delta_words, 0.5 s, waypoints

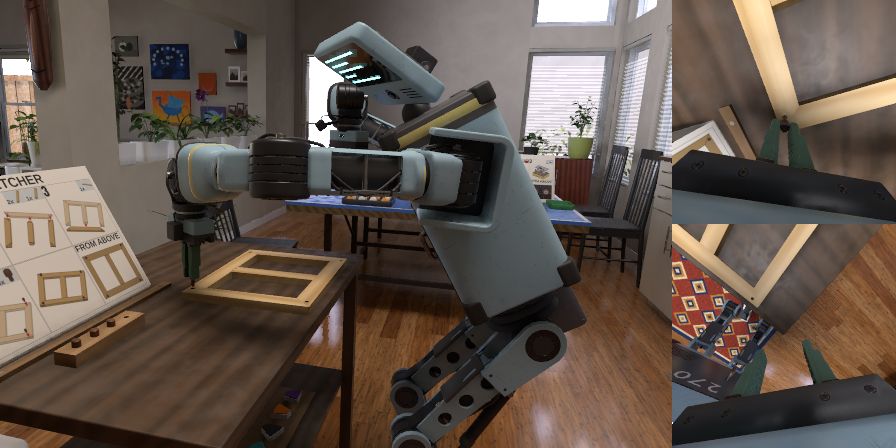R 35 149 1323, 0 100 0, -63 0 78, 50. L -299 326 981, -1 100 0, 72 1 -70, 13. Base. Camera 1201, 1 21 98, 100 -3 0

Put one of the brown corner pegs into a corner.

L down 13 close 12
